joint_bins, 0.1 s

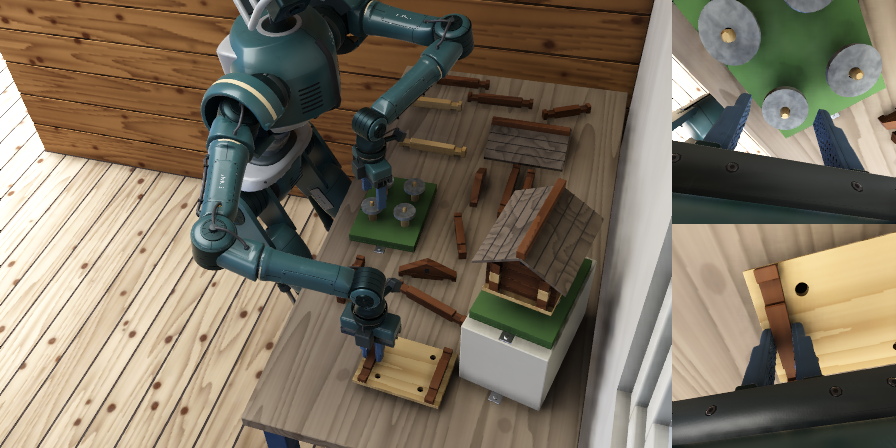R joints 67 69 -79 85 -98 79 -79, 457 -448 38, 0 0 -100, 100 9 0, 18. L joints 93 0 -103 109 -92 77 -17, 281 -77 93, 0 -1 -100, 80 -60 1, 65. Torso joints 382. Base. Camera 924 -1248 1359, -38 59 -71, 88 47 -8

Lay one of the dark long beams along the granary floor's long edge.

129 132 129 142 128 132 151 0 131 143 129 138 130 129 117 84 128 128 128 128
